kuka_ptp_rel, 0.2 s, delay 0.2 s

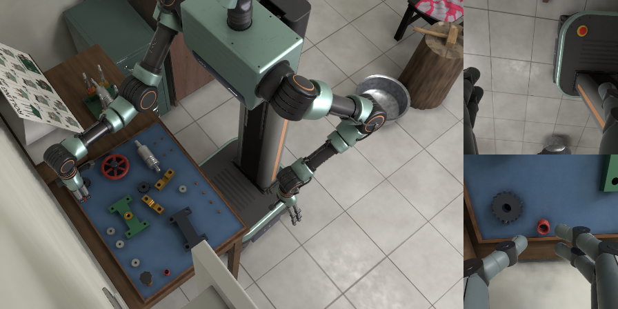R joints 41 -10 55 -7 -96 -80, 617 -147 875, 0 0 -100, 8 100 0, 30, tips 0 -24 145, 12 23 147, -12 23 147. L joints -57 21 118 13 -60 101, 92 311 714, 0 0 -100, 0 -100 0, 126, tips 0 75 145, 12 -74 147, -12 -74 147. Torso joints 772. Base. Camera 719 670 2446, -32 -33 -89, -74 67 2

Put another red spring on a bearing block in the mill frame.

R: PTP_REL {A1 0.16, A2 0.21, A3 -3.08, A4 0.34, A5 3.05, A6 0.22}
R: GRIP(29.7)
L: PTP_REL {A1 -0.02, A2 0.02, A3 -0.01, A4 0.02, A5 0.05, A6 0.01}
